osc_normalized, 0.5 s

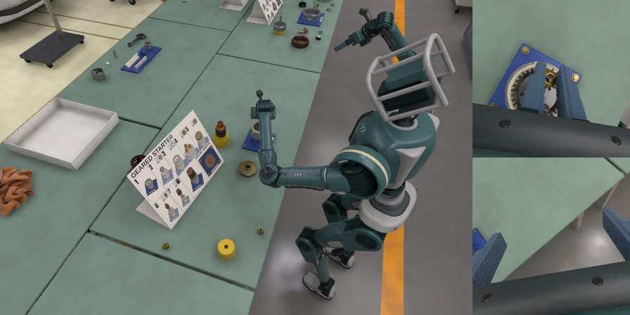R 421 -384 424, 66 -10 -74, -16 -99 -1, 110. L 587 -2 148, 35 -47 -81, -79 -61 1, 14. Base. Camera -52 955 1171, 42 -50 -75, -77 -64 0

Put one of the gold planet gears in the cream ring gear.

[0.000, 0.000, 0.000, 0.000, 0.000, 0.000, -1.00, 0.002, 0.004, -0.077, 0.011, 0.008, 0.000, 0.99, 0.000, 0.000, 0.000]
